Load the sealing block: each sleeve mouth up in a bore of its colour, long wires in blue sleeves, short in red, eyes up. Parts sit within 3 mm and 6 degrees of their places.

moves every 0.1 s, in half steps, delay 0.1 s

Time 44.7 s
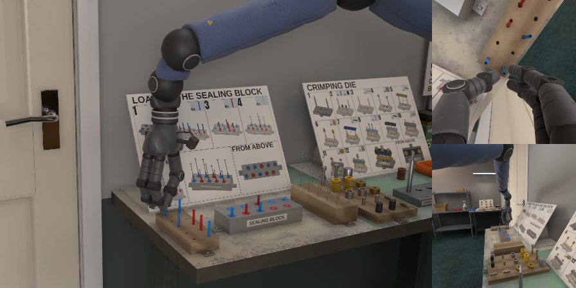C514 R471619588499600492449492414013t500481676i515517678m485516678e577495615

Rt500504500i500496500m500496500
R502500498t500504500i500496500
Rt500504500i500496500m500496500
Rt500504500i500496500m500496500
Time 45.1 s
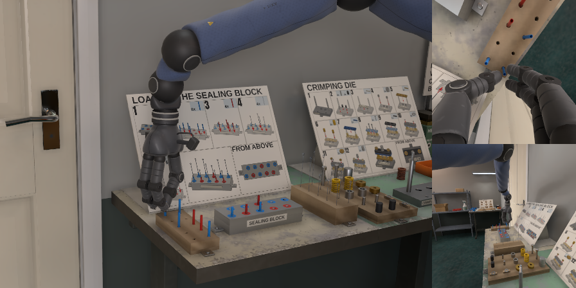C514 R472619588499600492449492414005t500485676i515513678m485513678e577496615

Rt500504500i500496500m500496500
Rt500504500i500495500m500496500
R502494498t500501500i500499500m500499500
R502474498m500501500
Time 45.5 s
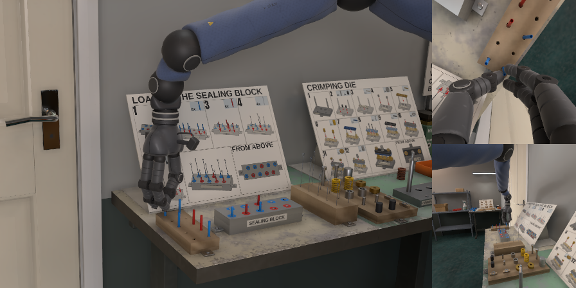C514 R472619588499600492449492414000t500489677i515509679m485508678e578495615

R502452498t500500499
R506432497t500502499i500497499m500499500
R518424500
R545434509e537454526
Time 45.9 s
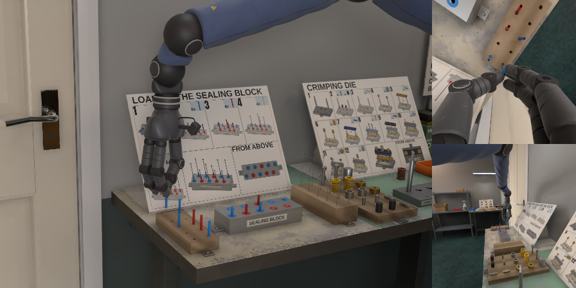C514 R472608588498600492449492414000t500489676i515509678m485509678e580491615

R576456518e552456551
R593474520e560468566
R597488520e562478568
R597500520
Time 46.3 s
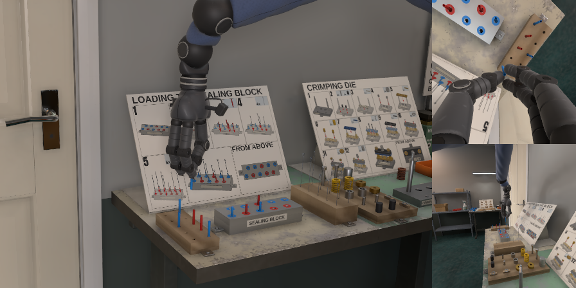C514 R489600592498600492449492414000t500489676i515509678m485508678e591480626

R595504520
R588512517
R580518513500498498500e546504549
R564526511e532508537
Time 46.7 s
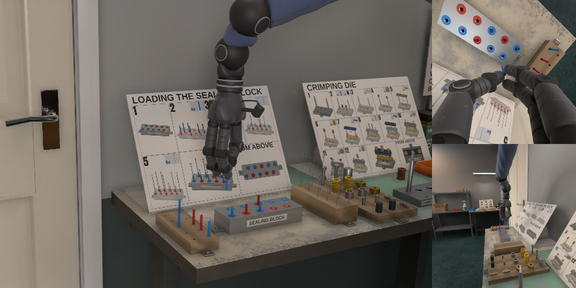C514 R510603597498600492449492414000t500489676i515509678m485508678e608477643

R545530507e519514528
R526530503
R512524501
R504512500
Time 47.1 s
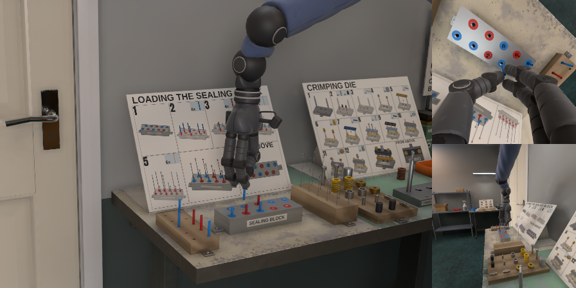C514 R517609598498600492450492414000t500489676i515509678m485508678e611480648

R502502498
hold
hold
R502506498498500500500
R502516498
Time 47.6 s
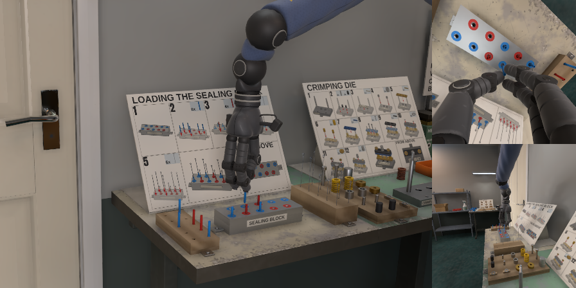C514 R517610598498600492450492414000t500489676i515509678m485508678e611480648

R502528498498500498500
R500532498
R500530498
R502524498e492516503
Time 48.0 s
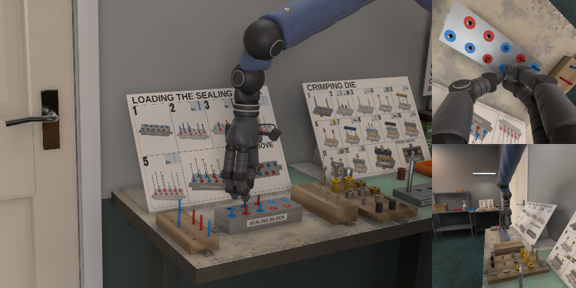C514 R517617599499600490450492414000t500489676i515509678m485508678e609484649

R502514496e494508501
R502502496
hold
hold
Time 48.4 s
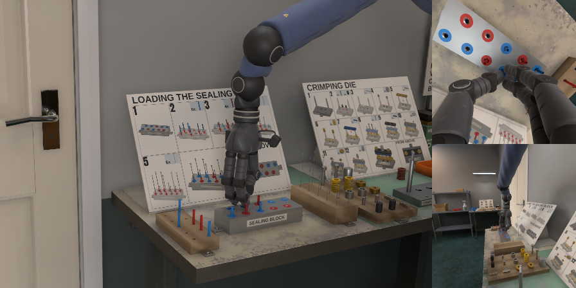C514 R517619598499600491450492414000t500490676i515509678m485508678e608486649

Rt500501500i500498499
Ri500499500
Rt500499500i500501500m500501500
Rt500497500i500502500m500503500
Rt500496500i500503500m500504500
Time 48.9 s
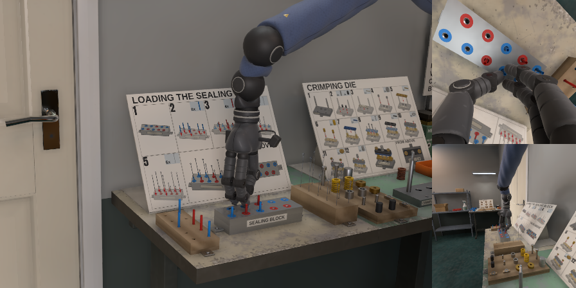C514 R517619598499600491450491414000t500489676i515510679m485508678e608486649

Rt500495500i500504500m500505500
Rt500493500i500506499m500506500
Rt500492501i500504500
Rt500493501m500504501
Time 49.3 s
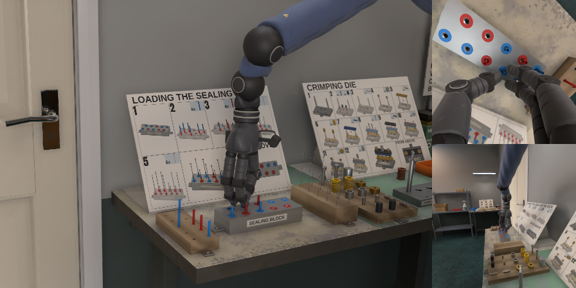C514 R517619598499600491450491414009t500484676i515515678m485514678e608486649

Ri500501500
R500494498
R500476498
R495456494t500501501
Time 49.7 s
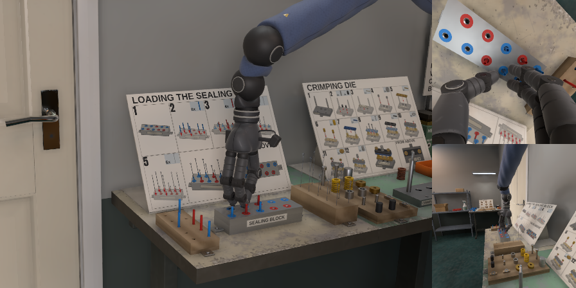C514 R517619598499600491450492414015t500479676i515517678m485517678e608486649

R471452475t500503500
R445464456e454492451
R425478442e437500435
R417488439t500501500e432510431
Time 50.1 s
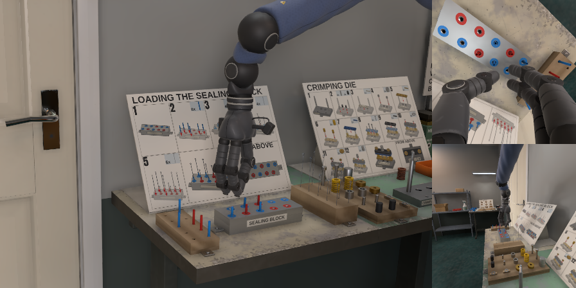C514 R509610592499600490450491414014t500481677i515517678m485517678e601482640

R417496439502500502500e432518431
R421500440e434522431
R423504444e436526431
R430510447e442530434
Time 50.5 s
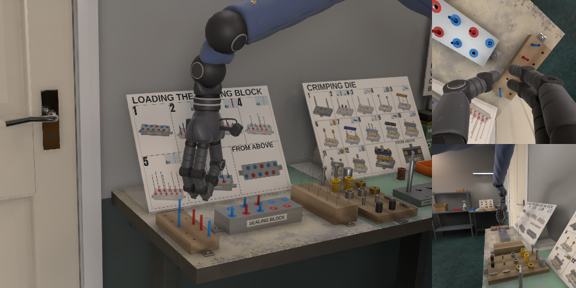C514 R493610581500600491450492414013t500481677i515517678m485517678e590484628

R449524459e454534451
R467532473e466534469
R485532488
R497528494
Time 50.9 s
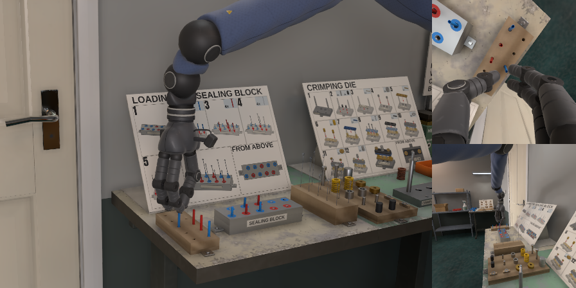C514 R480615572499600491450492414013t500481677i515517678m485517678e580491616

R502514498
hold
hold
R502498498
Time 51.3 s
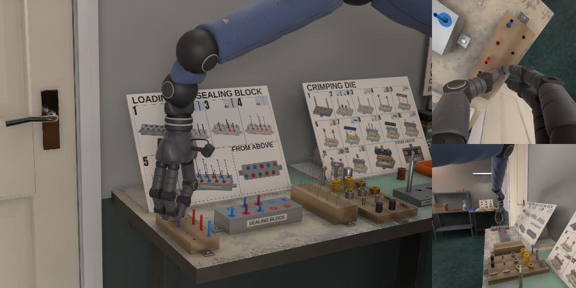C514 R480619572499600491450492414013t500481677i515517678m485517678e579493617

Rt500505500i500496500m500495500
R502502498i500495500m500494500
Rt500506500i500495500m500494500
Rt500506500i500495500m500494500
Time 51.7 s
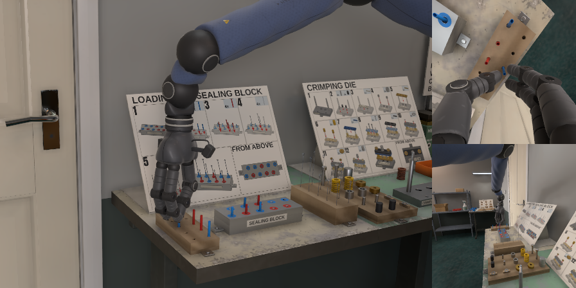C514 R480619572499600491450492414005t500486677i515513678m485512679e579493617

Rt500505500i500495500m500495500
Rt500501500i500498500m500499500
Rt500501499i500499499m500499499
R500500498
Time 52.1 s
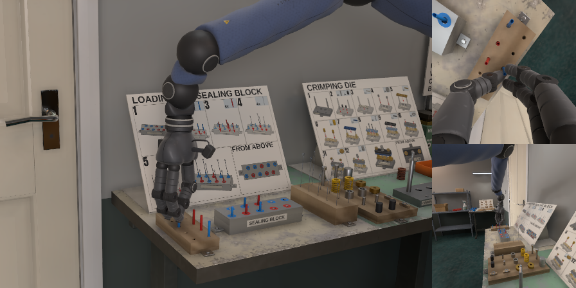C514 R480619572499600491450492414000t500489677i515510678m485508678e579493617

R500496498t500504499i500498499m500497499
R502476498t500503499
R504452498
R506430501i500497499
